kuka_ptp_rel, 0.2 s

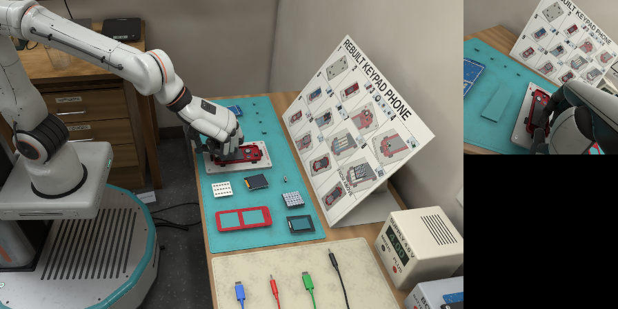R joints 18 -10 115 2 44 -34, 565 -108 25, 2 -2 -100, 100 -6 2, 2, tips 24 50 155, 26 84 157, 9 62 105, -14 57 94, -30 55 84. Torso joints 213. Base. Camera 564 -819 704, 4 72 -69, 100 -4 2

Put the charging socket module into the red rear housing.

PTP_REL {A1 -3.21, A2 -1.47, A3 1.72, A4 -12.24, A5 -2.81, A6 19.92}
GRIP(2.0)
